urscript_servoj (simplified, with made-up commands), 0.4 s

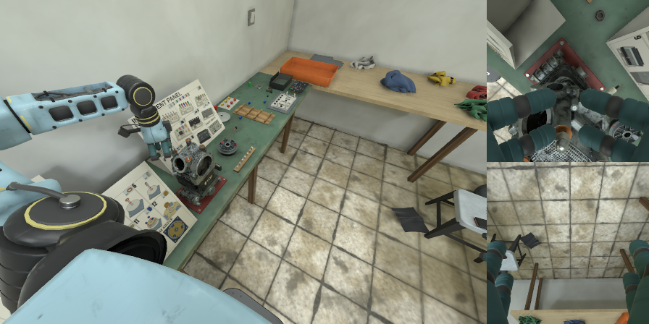R joints -13 91 31 128 90 -87 -51, 418 -340 1138, 34 0 -94, 0 100 0, 112, tips 19 -66 131, 19 66 131, -19 66 131, -19 -66 131. L joints 55 105 -63 113 95 -80 -123, 342 487 1024, 1 0 -100, 66 75 0, 18, tips 18 17 109, 19 -17 109, -19 -18 110, -19 17 109. Torso joints 767. Base. Head 31 49. Camera 118 41 1465, 56 34 -75, 52 -85 0
right: servoj([-0.2310, 1.5969, 0.5414, 2.2356, 1.5679, -1.5263, -0.8902])
right: rq_move(0)
right: set_thumb([0.019, -0.066, 0.131])
right: set_index([0.019, 0.066, 0.131])
right: set_middle([-0.019, 0.066, 0.131])
right: set_ring([-0.019, -0.066, 0.131])
left: servoj([0.9672, 1.8329, -1.1029, 1.9637, 1.6639, -1.3979, -2.1383])
left: rq_move(214)
left: set_thumb([0.018, 0.017, 0.109])
left: set_index([0.019, -0.017, 0.109])
left: set_middle([-0.019, -0.018, 0.110])
left: set_ring([-0.019, 0.017, 0.109])
set_torso([0.767])
set_base([0.000, 0.000, 0.0000])
set_head([0.5483, 0.8502])

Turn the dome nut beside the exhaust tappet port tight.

right: servoj([-0.2334, 1.6008, 0.5397, 2.2316, 1.5688, -1.5220, -0.8921])
left: servoj([0.9621, 1.8156, -1.0886, 2.0177, 1.6508, -1.4061, -2.0665])
left: rq_move(215)
left: set_thumb([0.019, 0.017, 0.109])
left: set_middle([-0.019, -0.017, 0.110])
set_base([0.000, 0.000, -0.0001])
